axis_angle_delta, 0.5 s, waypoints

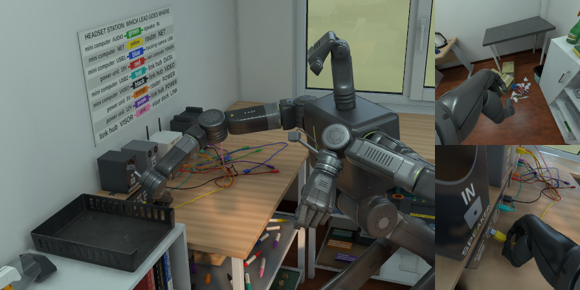R 613 -343 11, 33 -28 -90, -75 -65 -7, 0, tips 17 39 106, 19 52 108, 6 45 63, -10 43 56, -22 42 51. L 401 336 268, 35 -22 -91, -53 -85 0, 7, tips 17 -31 107, 18 -62 108, 6 -43 74, -10 -40 66, -22 -39 60. Base. Camera 906 1257 907, -31 -87 -38, -93 35 -6

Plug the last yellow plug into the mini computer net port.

right position: 0.2 -0.2 0.4; thumb: 0.4 2.3 -1.6; index: 0.5 -2.2 -1.7; middle: 0.0 0.0 0.1; ring: 0.0 0.1 0.1; little: 0.0 -0.1 0.1
left position: 0.0 0.0 0.0; gripper: 0.6; thumb: 0.0 0.0 0.0; index: 0.0 0.0 0.0; middle: 0.0 0.0 0.0; ring: 0.0 0.0 0.0; little: 0.0 0.0 0.0
base: 0.0 0.0 0.0
